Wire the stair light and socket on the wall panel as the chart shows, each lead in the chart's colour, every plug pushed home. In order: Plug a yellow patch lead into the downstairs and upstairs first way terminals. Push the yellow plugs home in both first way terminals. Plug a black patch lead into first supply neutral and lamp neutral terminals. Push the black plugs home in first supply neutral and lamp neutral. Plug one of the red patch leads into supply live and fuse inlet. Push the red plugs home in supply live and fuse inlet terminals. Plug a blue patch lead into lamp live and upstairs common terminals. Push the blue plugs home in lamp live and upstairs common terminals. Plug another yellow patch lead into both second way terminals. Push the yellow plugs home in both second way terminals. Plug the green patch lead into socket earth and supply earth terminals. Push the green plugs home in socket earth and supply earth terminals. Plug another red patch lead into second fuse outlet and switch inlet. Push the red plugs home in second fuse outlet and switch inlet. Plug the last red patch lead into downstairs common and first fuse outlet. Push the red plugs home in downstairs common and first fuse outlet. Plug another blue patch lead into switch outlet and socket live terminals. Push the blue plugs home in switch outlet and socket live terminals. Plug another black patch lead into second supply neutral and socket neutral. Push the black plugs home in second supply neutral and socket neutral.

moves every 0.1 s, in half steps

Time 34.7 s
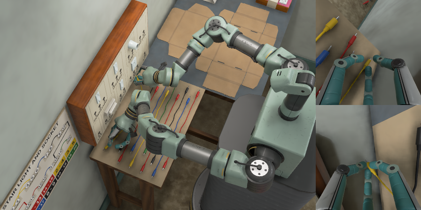C560 R472898513435563543514565426009t500486647i512505645m490505644e559828525 L448903430448565445456424452026t500521646i518490647m482490647e499832402

L500496496501506498500t500498499i498501499m502501499
L493496495501514496500t500493497i491505496m509505496
L485496494501522496500t500498500i497502499m503502499
L483500495501524496500t500493498i491505496m509505496
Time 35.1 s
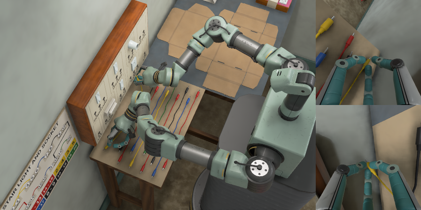C560 R472898513435563543514565426009t500486647i512505645m490505644e559828525 L446903430445566449451425455015t500517645i513493644m487493644e497832399

L482506497501518496500t500502502i503498502m497498502
L483512500501512498500t500498499i497502499m503502499
L486516503t500504502i505497503m495497503
L488518504502502501500t500502501
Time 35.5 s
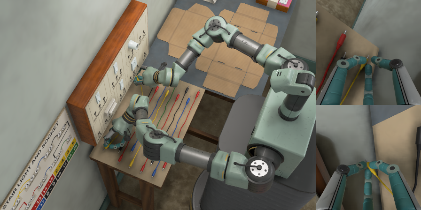C560 R472898513435563543514565426009t500486647i512505645m490505644e559828525 L442905430442567455446426459013t500516645i512493645m488493645e497833397

L492518503
L497518501
L500514500
L503510499
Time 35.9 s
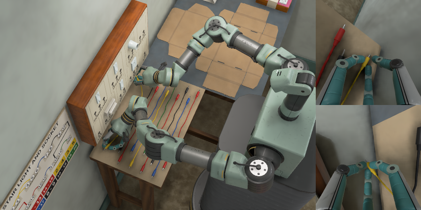C560 R472898513435563543514565426009t500486647i512505645m490505644e559828525 L441909431442568455446426459020t500518646i516491646m485491646e498836398

L503506497
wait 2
Li501497501m499497501
Li501496501m498496501
Lt500495500i492502500m508503500
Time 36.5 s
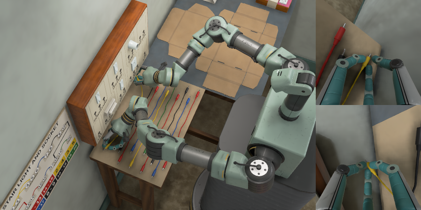C560 R472898513435563543514565426009t500486647i512505645m490505644e559828525 L441910431441568455446426459019t500518646i516493646m485493646e498837399

Li485506493m514506493
Li487505493
Lt500499500i492501495m509501495
Li493498497m507499497
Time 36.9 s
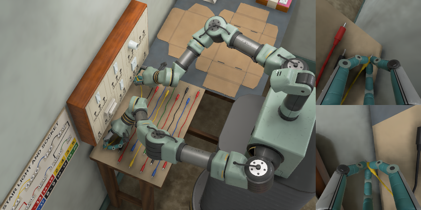C560 R471898513435563543514565426009t500486647i512505645m490505644e559828525 L441911431442568455446427459008t500513646i511497644m490497644e498837399

Lm507498498
Li492499498
hold
hold
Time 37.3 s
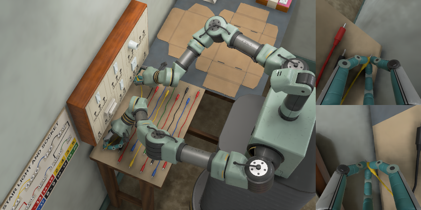C560 R472898513435563543514565426009t500486647i512505645m490505644e559828525 L441910431442568455446426459008t500513646i511496645m490496644e498837399

hold
L503488499
L503476499
L501456498e493470502
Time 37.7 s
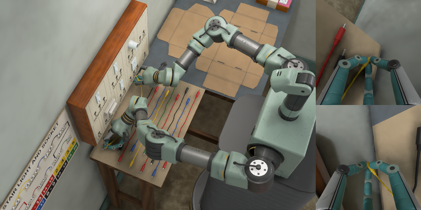C560 R472898513435563543514565426009t500486647i512505645m490505644e559828525 L441909431442568455446427459009t500513646i511495645m490495645e498836398

L501444496
L501442496
L503452497
L501462498
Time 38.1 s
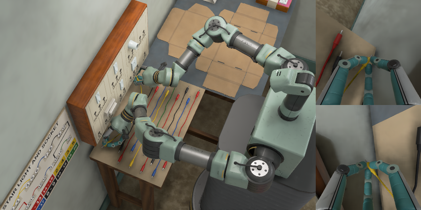C560 R471898513435563543514565426009t500486647i512505645m490505644e559828525 L441902430442567454446426460009t500513646i511495645m490495645e496830397

L499462502
hold
hold
hold
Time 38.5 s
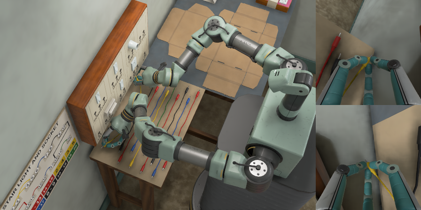C560 R471898513435563543514565426009t500486647i512505645m490505644e560827526 L441901430441565452447424463009t500513646i511495645m490495645e496830398

hold
hold
R512496496 L509472506
R521496491 L518474503
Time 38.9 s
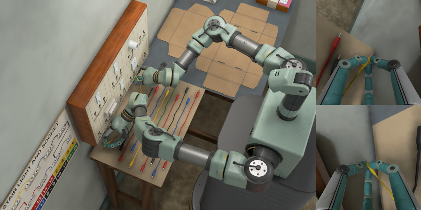C560 R472898512435563543514565426009t500486647i512505645m490505644e560827526 L441901429441564452447424463009t500513646i511495645m490495645e496830398

R533494481 L533476498
R545492473 L545478494
R549490468 L557488486
R547488467e506494507 L558488484
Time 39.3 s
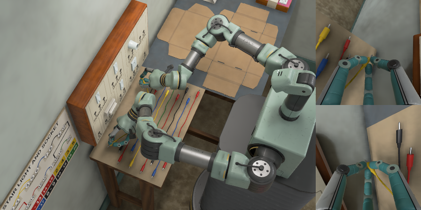C560 R480897508435563543514565426009t500486647i512505645m490505644e561828527 L449898429441567455447426460009t500513646i511495645m490495645e494825394

R539486472 L551486486
R530488479 L539486488
R518492488 L524490492
hold
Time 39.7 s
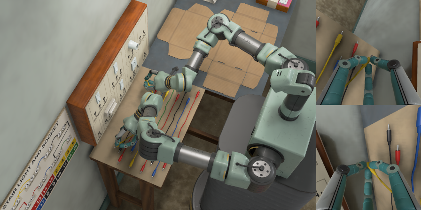C560 R484895505435563543514565426009t500486647i512505645m490505644e562827528 L456896427441568455446426459009t500513646i511495645m490495645e493821392

hold
R501498498500498500500
hold
hold
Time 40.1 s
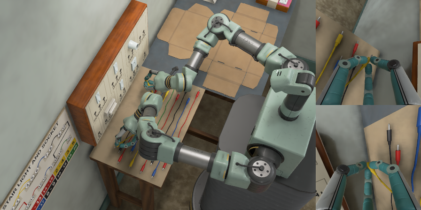C560 R484895504435563542515565426009t500486647i512505645m490505644e562827528 L455896427442568455446426459009t500513646i511495645m490495645e493821392

R502488490497498501500 L503486497504504500500
R501476481494496504500 L503474497508508501500
R499460465490492509500 L502456494516514502500
R497446454487488512500 L505444493523520502500
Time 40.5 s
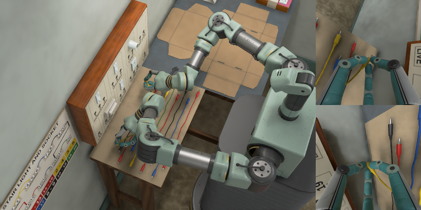C560 R484891500432563538515563423009t500486647i512505645m491505644e563826529 L456891427439570463444429458009t500513646i511495645m490495645e492818388

R493434446484486513500 L504430489529526503500
R494428444484484513500 L508426490532528502500
R492424443483484515500 L509422488533528502500
R494424444483484515500 L508422490533528502500
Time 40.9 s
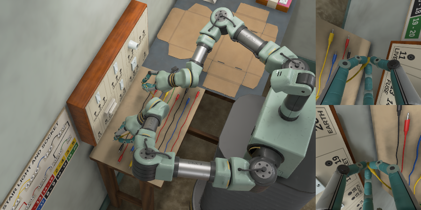C560 R482879490423559524518556419009t500486647i512505645m491505644e564821531 L457878426433574489437437454009t500513646i511495645m490495645e489810370

R495424447482484514500e506466507 L509424488532530502500
R495422447482482514500 L511424489532530502500
R494422448482482514500 L511424489531530504500
R494422448482484514500 L511424489533528504500
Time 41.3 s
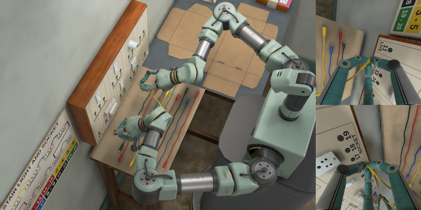C560 R481865480417554509522548415009t500486647i512505645m491505644e566815532 L458865425433572516430445455009t500513646i511495645m490495645e490807350

R494422448481484516500 L511424489533528504500
R494422448481484516500 L511426489533530502500
R494422448483482515500 L510426491533530502500
R492422450483482515500 L507426492533530502500
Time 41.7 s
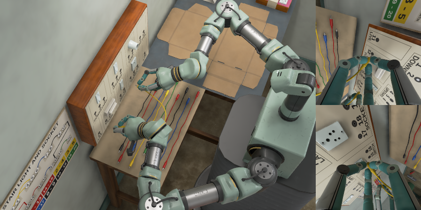C560 R479851470412547494527540413009t500486647i512505645m491505644e567812533 L460852424437565543423453458009t500513646i511495645m490495645e494808331

R492422450482484514500 L507426492533530502500
R489422451481484516500 L506426491533530502500
R485422451481484516500 L505426493533530502500
R478426453482482514500 L499426497533528502500
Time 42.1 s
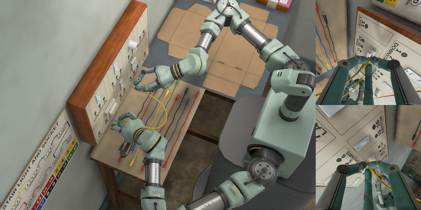C560 R476837461409537480532533411009t500486647i512505645m491505644e566809532 L460838424446553566416460464009t500513646i511495645m490495645e501809317

R469434460484484513500 L488430502531528504500
R459442467484486513500 L477436508529528503500
R452456479489490511500 L464450514525524503500
R452472492491492507500 L461462517521516502500
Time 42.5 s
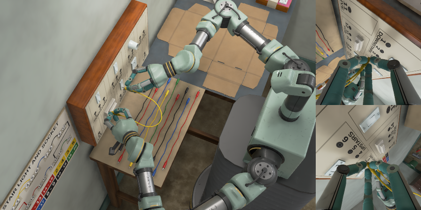C560 R468827455409528470538528412009t500486647i512505645m491505644e563808530 L456827425457539581411464471009t500513646i511495645m490495645e505810311

R461484500e487496489 L466478517512510503500
R476492506e492496493 L478488513506504500500
R489494506499500502500e495500496 L488494508
Re497500497
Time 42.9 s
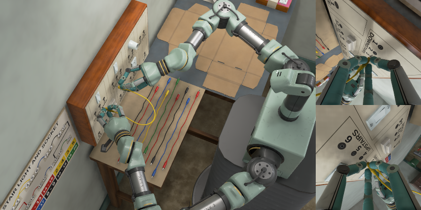C560 R463826455409527468539527412009t500486647i512505645m491505644e562807528 L451826427460536584411465472009t500513646i511495645m490495645e503810313

Le498492506
hold
hold
hold
hold
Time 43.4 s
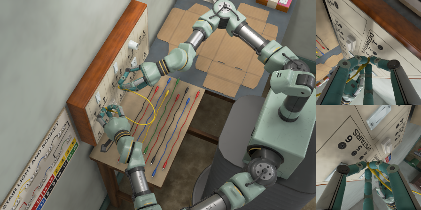C560 R463826455409526468538527412009t500486647i512505645m491505644e562807528 L451826427460536584411465472009t500513646i511495645m490495645e503809313

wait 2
R504498501 L505498504
R504500501
L504498506
hold
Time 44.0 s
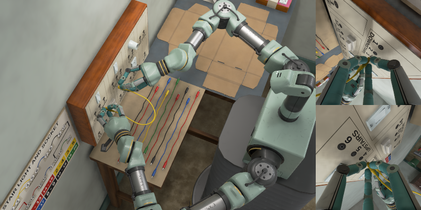C560 R463826455409527468538527412009t500486647i512505645m491505644e562808528 L451826428460536584411465472009t500513646i511495645m490495645e503809314

hold
R504496501
hold
R501496503501500503500 L504496501501502503500
R500496504503498508500 L499496502502504505500
R497496507506496513500 L495496502502506505500
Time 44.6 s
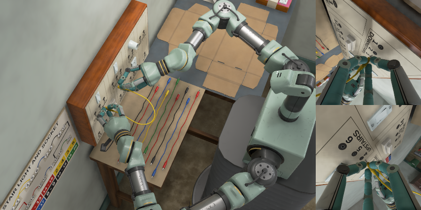C560 R463826455409525468538528412009t500486647i512505645m491505644e562808528 L451826428460535585411464473009t500513646i511495645m490494645e503809314

R492496510507496516500 L491496505502506505500
R489496511505496515500 L491496505502504505500
R492496510 L493496506
R495496507 L494496504
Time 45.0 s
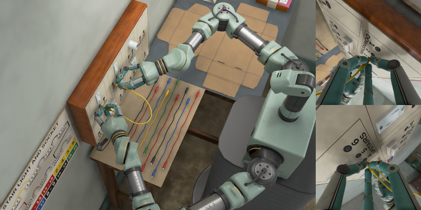C560 R461826457408519467538534414009t500486647i512505645m491505644e562813529 L448825429462532586411462475009t500513646i511495645m490494645e503810314

hold
hold
hold
hold
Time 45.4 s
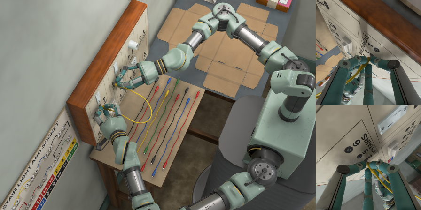C560 R460825457408518467538534414009t500486647i512505645m491505644e562813529 L448825429461532586411462475009t500513646i511495645m490494645e502810315

hold
hold
R499498502 L501498503
R497498503 L499498504
R494498504 L496498505
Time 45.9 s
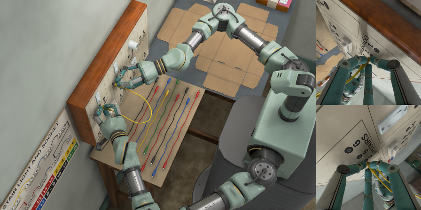C560 R460825457408518467538534414009t500486647i511505645m491505644e562813529 L448825429461532586411462475009t500513646i511495645m490494645e502810315

R493498506 L493496506
L493496506
R496496505
L500498506
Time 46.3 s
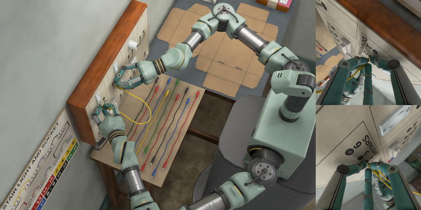C560 R459825458408518466538534414008t500486647i510507644m491505644e562813529 L446825429462532586411462475008t500513646i510494645m491494644e502810316

hold
hold
hold
hold
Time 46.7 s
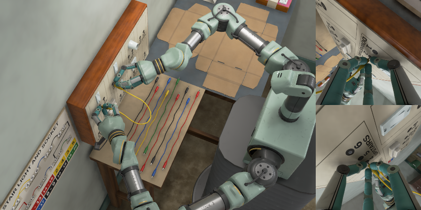C560 R459825458408519467538534414008t500487646i510507644m491505644e562812529 L446825429462532586411462475008t500513646i510494645m491494644e502810316

hold
Ri497499498m503500498 Li497501499m503501499
Ri500499500m501500500 Li499500500m501500500
Rt500498500i501501500m499501500 Lt500502500i501499500m499499500
Rt500497500i502501500m497501500 Lt500504500i503498500m497498500
R501498503i502502500
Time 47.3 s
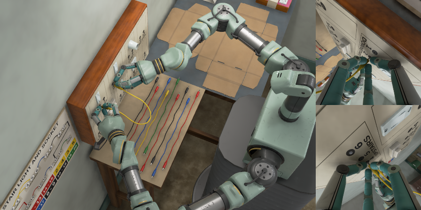C560 R458825458408518467538534414010t500487645i512508644m490506644e562812529 L446825429461532586411462475010t500513645i512493645m489494644e502810316

Rt500496501m498501500
hold
Rt500495502 Lt500505502m501500500
Rt500494502 Lt500506502m501500500
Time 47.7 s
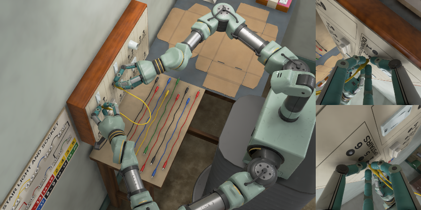C560 R459825458408518467538534414012t500487645i513508644m488506644e562813529 L446825430461532586411462475013t500514645i513492645m488493645e502810316

hold
Rt500493502 Lt500507503
R502498501500502500500 L504496501499498502500
R505500498500508500500t500493503 L507500503499492502500t500507503
